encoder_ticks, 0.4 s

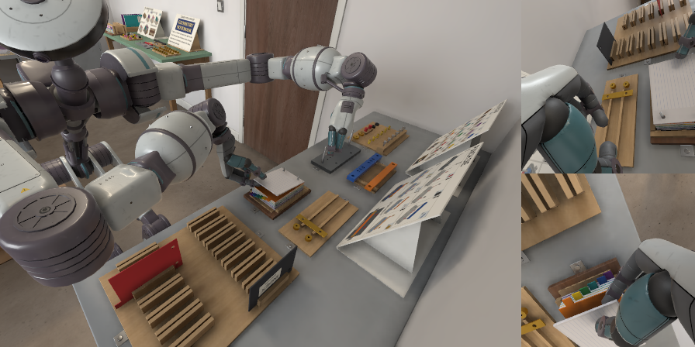R joints 125 2 -89 117 -122 85 92, 571 296 76, 81 44 -37, -39 -6 -92, 4, tips 22 40 153, 25 76 155, 9 54 84. L joints 130 75 -81 87 120 -80 -54, 713 488 161, 0 0 -100, -38 93 0, 12, tips 24 -35 133, 26 -81 135, 8 -54 93. Torso joints 273. Base. Camera 948 -196 584, -47 63 -62, 77 64 6
3470,2070,1031,3377,660,3011,3096,4,22,40,153,25,76,155,9,54,84,3526,2898,1128,3043,3416,1133,1430,12,24,-35,133,26,-81,135,8,-54,93,273,0,0,2048

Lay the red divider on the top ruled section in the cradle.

3471,2094,1069,3359,780,3019,3054,5,22,40,153,24,76,154,9,54,92,3525,2898,1128,3043,3416,1134,1430,12,24,-35,133,26,-81,135,8,-55,92,274,0,0,2048
